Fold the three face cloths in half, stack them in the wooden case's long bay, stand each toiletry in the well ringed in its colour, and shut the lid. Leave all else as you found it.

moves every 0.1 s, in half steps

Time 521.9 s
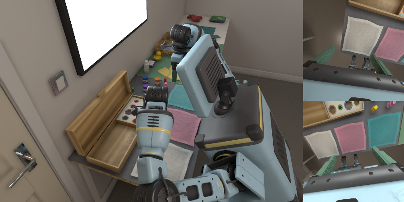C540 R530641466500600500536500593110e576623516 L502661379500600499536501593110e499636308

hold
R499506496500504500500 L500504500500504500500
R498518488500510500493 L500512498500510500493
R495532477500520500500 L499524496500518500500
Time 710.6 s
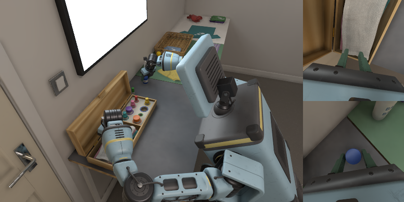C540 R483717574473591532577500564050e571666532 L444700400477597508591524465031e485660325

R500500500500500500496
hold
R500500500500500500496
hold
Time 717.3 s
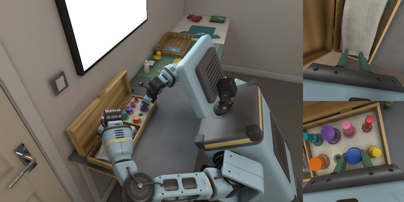C540 R482715489461591515535500594041e565658527 L444700400477597508591524465031e485660325

R500508500
hold
hold
R500500500
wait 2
R500500500500500500510
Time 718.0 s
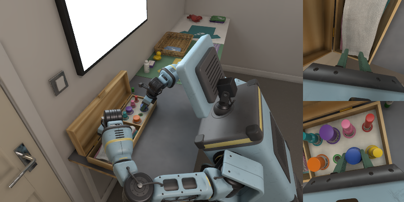C540 R482716489461591514535500594041e565659527 L444700400477597508591524465031e485660325

R500500500500500500509
hold
hold
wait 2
R502492500
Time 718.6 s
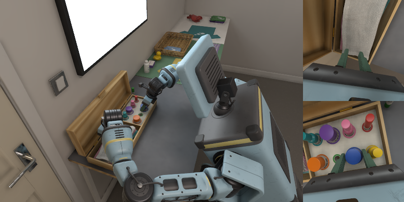C540 R482716489461591514535500594050e565659527 L444700400477597508591524465031e485660325

R502480500
R502468498
R502462498
R500460500
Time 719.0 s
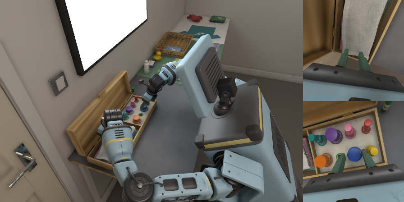C540 R482709488461591514535500594050e565656527 L444700400477597508591524465031e485660325

R501460504502500502496
R500460518501498504500
R499462536503496506496
R499476558503494510500
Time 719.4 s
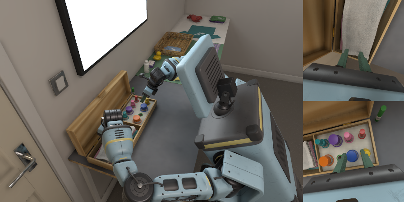C540 R482700494457589515533500594042e569653528 L444700400477597508591524465031e485660325

R497492576502492512496e551508531
R494500594504492513500
R492502600504490513496
R486504597503490510500
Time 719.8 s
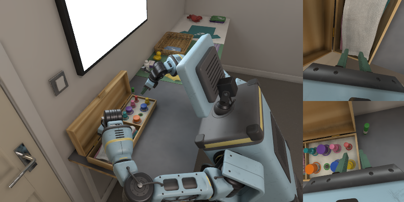C540 R481701514448584514527500596034e580657535 L444700400477597508591524465031e485660325

R475502590503492510500
R456508575503494508500
R442512561503496506500
R434516546501498504500
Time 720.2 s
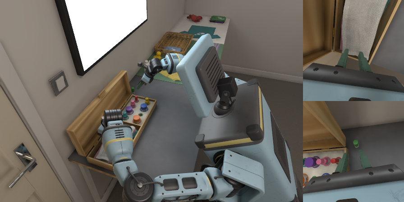C540 R471702529443581513522500597034e580661535 L444700400477597508591524465031e485660325

R433516536e450504478
R449514522
R466508512
hold
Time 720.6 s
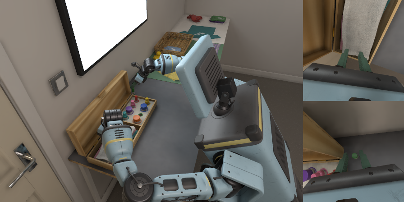C540 R461705534443581513522500597034e570662531 L444700400477597508591524465031e485660325

R496502500
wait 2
R500500500
R500502500
R500508500
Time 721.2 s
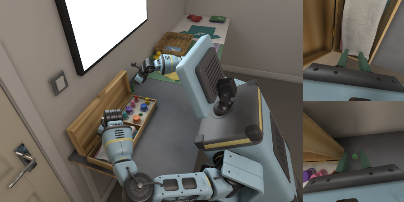C540 R461705534443581513523500597034e570662531 L444700400477597508591524465031e485660325

R500514500
R502522500
R502530500
R500532500
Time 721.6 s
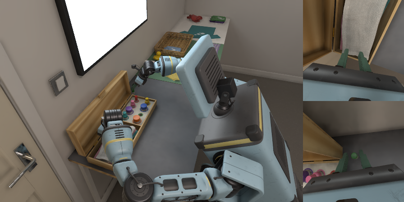C540 R462710534443581513522500597034e570664531 L444700400477597508591524465031e485660325

R500530500
R500524500
R500516500
hold
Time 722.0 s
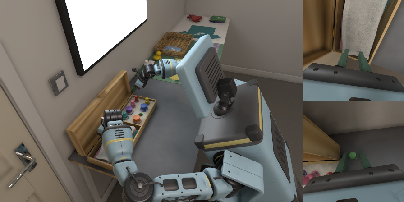C540 R461715534443581513522500597034e570667531 L444700400477597508591524465031e485660325

hold
R500500500500500500496
hold
R500500500500500500496
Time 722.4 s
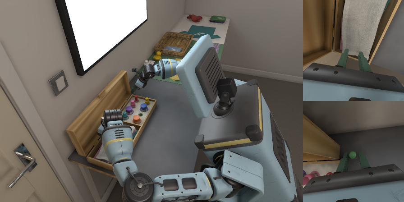C540 R461715534443581513522500597030e570667531 L444700400477597508591524465031e485660325

hold
R500500500500500500496
hold
R500500500500500500496
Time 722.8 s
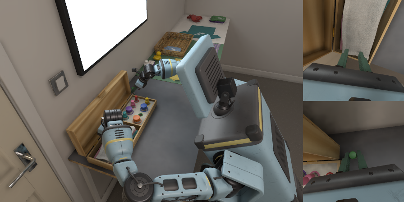C540 R461715534443581513522500597022e570667531 L444700400477597508591524465031e485660325

hold
R500500500500500500496
hold
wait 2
R500490500
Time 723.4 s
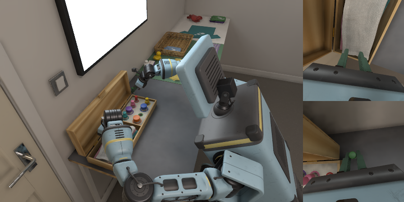C540 R462715534443581513522500597018e570667531 L444700400477597508591524465031e485660325

R500478500
R500462500
R502452498
R513444494
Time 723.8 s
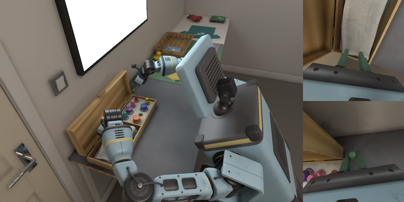C540 R462707533443581513522500597018e570664531 L444700400477597508591524465031e485660325

R526440489
R536444484500502500500
R541456475500504500500
R544470453500504500500e531476510
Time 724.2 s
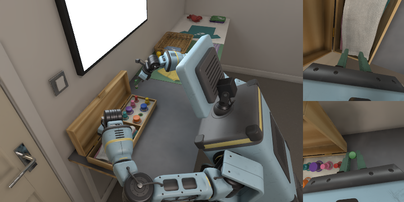C540 R470696529443581515525500597018e576659533 L444700400477597508591524465031e485660325

R543480431498506498500
R537488414498508498500
R530496409500508498500
R518498405500506500500
